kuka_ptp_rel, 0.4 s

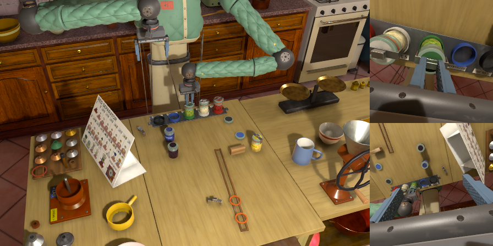R joints 96 53 -82 125 -80 98 -107, 615 -192 577, 0 0 -100, 0 -100 0, 110. L joints 52 35 -103 132 43 -87 105, 360 28 111, 0 0 -100, 6 -100 0, 19. Torso joints 940. Base. Camera 1899 -335 1297, -74 16 -65, 22 98 0

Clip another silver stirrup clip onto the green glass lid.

R: PTP_REL {A1 -0.03, A2 0.06, A3 -0.01, A4 0.07, A5 -0.03, A6 -0.04, A7 0.00}
L: PTP_REL {A1 0.01, A2 -0.05, A3 0.02, A4 -0.01, A5 0.02, A6 -0.04, A7 0.02}
L: GRIP(0.0)
